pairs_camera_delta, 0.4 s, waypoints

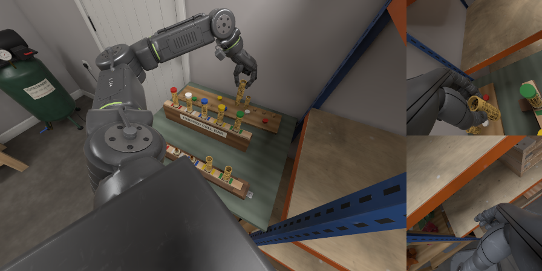R 367 466 261, -63 -20 75, 74 15 66, 81, tips 13 -10 103, 18 89 104, 3 90 105, -11 90 102, -24 88 86. L 141 -184 552, 0 59 81, -99 -9 7, 17, tips 13 -24 105, 20 -53 106, 5 -54 105, -8 -36 48, -18 -35 44. Base. Head 53 53. Camera 595, 0 -61 -80

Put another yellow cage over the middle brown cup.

R: position x=+0 y=+0 z=+0 rotation rx=+0.0 ry=+0.0 rz=+0.1 | L: position x=-114 y=+90 z=-66 rotation rx=-0.8 ry=+14.9 rz=+20.1 grip=-15 thumb thumb_x=+2 thumb_y=-10 thumb_z=-2 index index_x=-1 index_y=+7 index_z=-2 middle middle_x=+0 middle_y=+3 middle_z=-1 ring ring_x=+0 ring_y=+0 ring_z=+0 little little_x=+0 little_y=+1 little_z=+1 | base forward=+0 left=+0 turn_left=+0.0
